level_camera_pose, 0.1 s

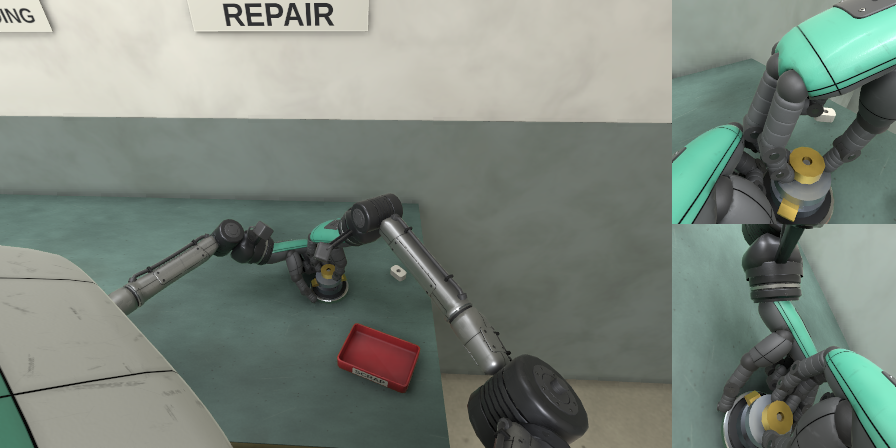R -27 626 575, 1 100 0, -71 1 71, 24, tips 16 27 124, 24 66 125, 6 66 125, -10 40 64, -22 40 58. L -38 673 580, 57 71 -42, -59 0 -81, 47, tips 15 -6 125, 14 -91 126, 6 -45 63, -10 -43 56, -22 -42 51. Base. Camera 687, -1 66 75, 100 2 0
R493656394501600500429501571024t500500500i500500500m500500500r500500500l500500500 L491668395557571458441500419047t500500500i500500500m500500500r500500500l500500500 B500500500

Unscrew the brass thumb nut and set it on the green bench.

R493656394500600500404500529009t500513496i499492498m500493498r500500497l501500498 L491668395557571458441500419033t502473497i502526499m500500501r500501500
